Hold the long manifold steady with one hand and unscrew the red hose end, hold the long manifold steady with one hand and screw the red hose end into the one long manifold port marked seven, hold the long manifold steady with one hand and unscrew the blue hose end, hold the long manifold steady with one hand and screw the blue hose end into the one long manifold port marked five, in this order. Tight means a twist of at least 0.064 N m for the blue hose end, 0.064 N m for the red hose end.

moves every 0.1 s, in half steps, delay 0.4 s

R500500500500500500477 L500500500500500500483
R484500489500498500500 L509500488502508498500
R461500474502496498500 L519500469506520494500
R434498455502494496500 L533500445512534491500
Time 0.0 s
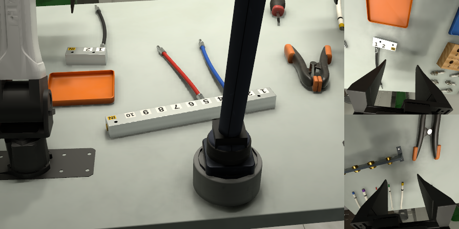C536 R591622511500600498400500497075 L442623506500600499400500497075

R409498440502492496500 L543496428517546489500
R389500429504490496500 L552498412519554487500
R376504420504488496500 L557504399521560485500
R364506411502488494500 L559510389521566483500
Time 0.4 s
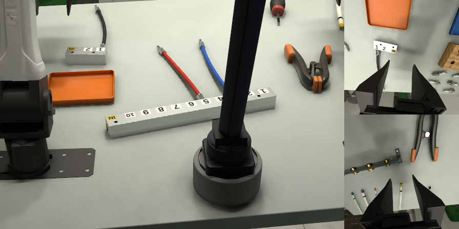C536 R587622508500600498400500496052 L444623503502600500400502503058

R356504405502488494500 L562512383521570483500
R354506409502488494500 L562514385523570483500
R356512415502488494500 L562516385523568485500
R366520422502488494500 L557518391521564485500
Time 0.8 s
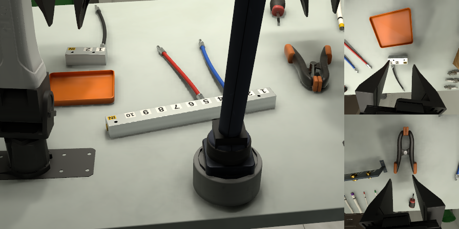C536 R567622497502600500401502489052 L453623488512599509407508535058

R373526426502488496500 L553516396519560487500
R387528429502488496500 L546516408517552487500
R401528433502490496500 L533514430512538491500
R428522451 L518512461508522494500
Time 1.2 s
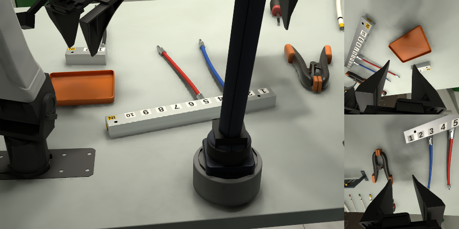C536 R543624482505600501402505482052 L464624468526595514429509570058

R459514470
R483506487
hold
R496502502502498500483 L502502498500502500517
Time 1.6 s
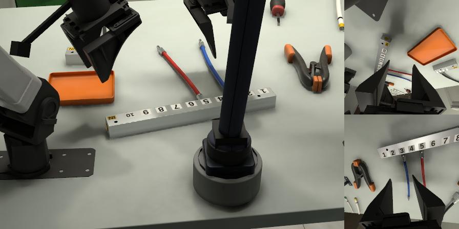C536 R524628470507600502403507476052 L471627454537592514452506587058

R494506500502500498500 L504502498502510496500
R490510494500502498500 L506504498506520490500
R485516485500506498500 L512508495509534484500
R481518479500508498500 L518510493513546481500
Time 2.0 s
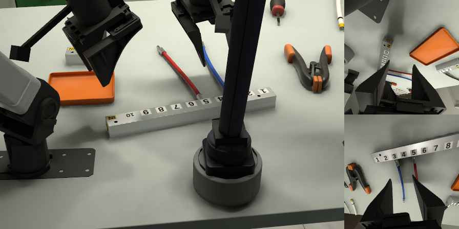C536 R521629467507600502403507475052 L471627453538592514454506588058

R479520475500510498500 L523514487513552477500
R479524473498510496500 L525518481513552475500
R479524475498510496500 L525524473511548475500
R479524475498510496500 L526526467509540476500
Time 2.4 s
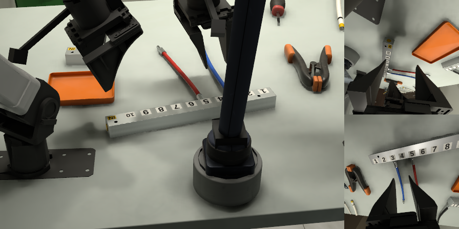C536 R519631466508600502403508477035 L472628452544589511466505594075

R481520479500510498500 L524526467507530480500
R483516481500508500500 L519522471503520484500
R487510487 L515516479
L509510488500506494500
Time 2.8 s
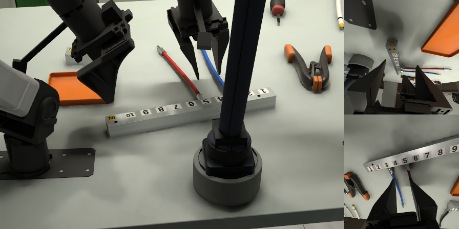C536 R516634462510600501402510482035 L476631449558581502495501600075

L504504494
hold
hold
R498506498500500498488
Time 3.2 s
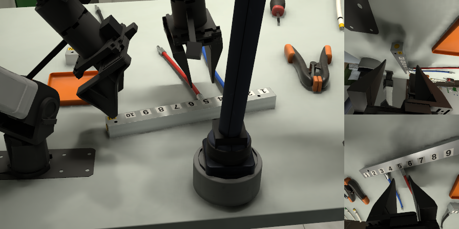C536 R513636459510600501401510486035 L479634444565576497506499600075

R498506500 L498508500500498498500
R500504504500502498500 L496516502500496496500
R502500506500502498500 L496526502500490496500
R502500506500502496500 L496532500500486498500
R504504508500502494500 L498532500500484500500
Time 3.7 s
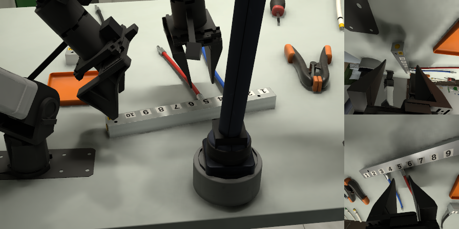C536 R513636459510599501401510486028 L479635444565576497507499600075

R506506510500502494500 L496530504500486500491
R508508510498502494500 L498522504500490500500
R506506508498500494500
R504504506
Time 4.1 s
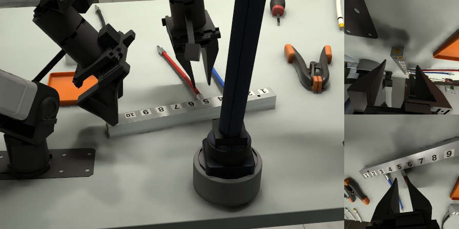C536 R513636459511599501401511487023 L479638444566575499502499600075

hold
hold
R504504504500502496500 L500508502500498502494
R506504504 L500514504498496504484
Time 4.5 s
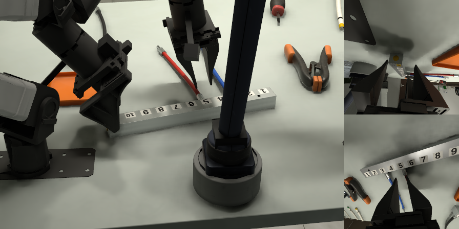C536 R514637461515599500402515488023 L478642444566575503496499600066

R508504504500502494500 L502514508500496504500
R508506504498502494500 L503512512502496504492
R508506504498502494500 L503508516504494504500
R506506504 L503504520504492502494
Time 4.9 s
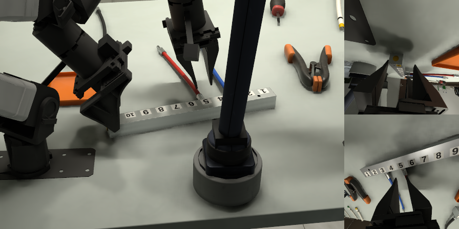C536 R515637461516599500402516488023 L478642444566575503495500600060

R506504502500502496500 L503502522504490500500
L505502524506490500496
L505500524508490500500
L505500522508492500490
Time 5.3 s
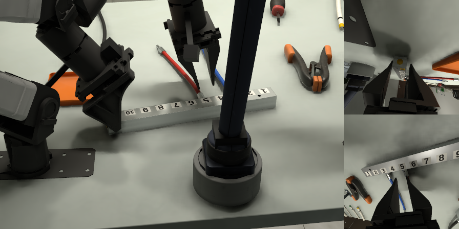C536 R516638461518598499402518489023 L479644444564577503493503600042

L503500516506494500468
L504500510
L504504506
L504504506
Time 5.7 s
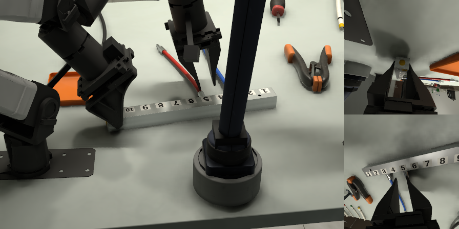C536 R516638461519598499402519489023 L479645446564577506487503599032

L504504506
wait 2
R498510502498494494500 L504506506
R494520502498486492500
R492528504501488488500
R494528502503494486500
R498526500503498484500
